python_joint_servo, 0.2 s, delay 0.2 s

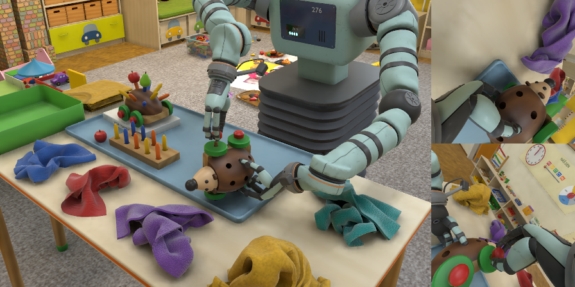R joints 113 15 -99 54 100 -59 70, 647 103 183, 0 -2 -100, 95 30 0, 18, tips 13 24 104, 20 54 105, 5 55 105. L joints 55 38 -31 50 142 -86 116, 626 156 87, 10 -98 19, -2 19 98, 34, tips 14 -7 104, 14 -69 105, 6 -38 53. Torso joints 191. Base. Camera 1278 658 609, -66 -58 -47, -66 75 -1
right.servo_j([1.977, 0.255, -1.721, 0.938, 1.738, -1.038, 1.218])
right.gripper.move(0.018)
right.move_thumb(0.013, 0.024, 0.104)
right.move_index(0.020, 0.054, 0.105)
right.move_middle(0.005, 0.055, 0.105)
left.servo_j([0.960, 0.663, -0.546, 0.874, 2.485, -1.503, 2.016])
left.gripper.move(0.034)
left.move_thumb(0.014, -0.007, 0.104)
left.move_index(0.014, -0.069, 0.105)
left.move_middle(0.006, -0.038, 0.053)
torso.move(0.191)
base.move(0.000, 0.000, 0.000)

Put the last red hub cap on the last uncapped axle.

right.servo_j([1.989, 0.250, -1.756, 0.947, 1.727, -1.018, 1.234])
right.gripper.move(0.003)
right.move_thumb(0.014, 0.033, 0.102)
right.move_index(0.019, 0.050, 0.104)
right.move_middle(0.005, 0.050, 0.104)
left.servo_j([0.958, 0.662, -0.543, 0.876, 2.483, -1.500, 2.008])
left.gripper.move(0.018)
left.move_thumb(0.013, -0.036, 0.098)
left.move_index(0.016, -0.045, 0.102)
